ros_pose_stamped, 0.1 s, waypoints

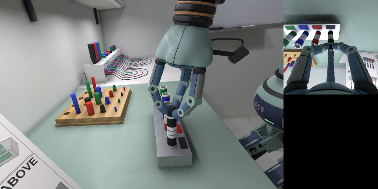R 435 256 126, 20 0 -98, 50 86 10, 10, tips 0 -13 146, 11 6 146, -11 7 146. Base. Camera 475 514 277, 6 -91 -41, -100 -3 -9
pose: {position: {x: 0.4348, y: 0.2558, z: 0.1256}, orientation: {x: 0.261, y: 0.960, z: 0.027, w: 0.096}}
gripper: {position: 0.0097}
thumb: {thumb_x: 0.0000, thumb_y: -0.0130, thumb_z: 0.1459}
index: {index_x: 0.0111, index_y: 0.0059, index_z: 0.1460}
middle: {middle_x: -0.0112, middle_y: 0.0065, middle_z: 0.1457}
base: {forward: 0.0000, left: 0.0000, turn_left: 0.000}

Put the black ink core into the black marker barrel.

pose: {position: {x: 0.4348, y: 0.2558, z: 0.1260}, orientation: {x: 0.261, y: 0.960, z: 0.027, w: 0.096}}
gripper: {position: 0.0000}
thumb: {thumb_x: 0.0000, thumb_y: -0.0110, thumb_z: 0.1450}
index: {index_x: 0.0081, index_y: 0.0039, index_z: 0.1450}
middle: {middle_x: -0.0092, middle_y: 0.0045, middle_z: 0.1446}
base: {forward: 0.0004, left: 0.0000, turn_left: 0.000}
